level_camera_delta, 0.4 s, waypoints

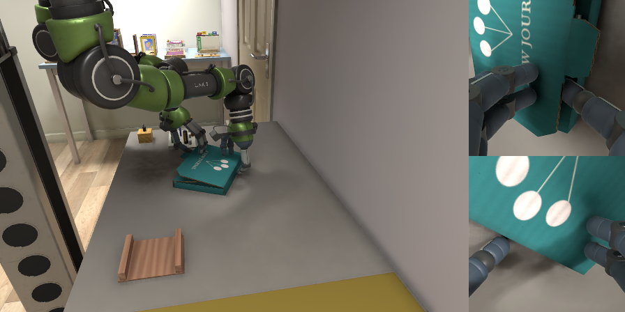R -7 419 758, -17 93 32, -43 -36 83, 64, tips 0 -41 146, 12 41 147, -12 40 146. L -121 404 797, 49 86 -16, -82 51 26, 16, tips 0 17 145, 12 -16 147, -12 -16 147. Base. Camera 453, -1 47 88, 100 1 0

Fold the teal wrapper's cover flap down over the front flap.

R495496503492499495499t500499500i500498500m500500500 L471473498498499491498t500499499i500500500m500500500 B500500500
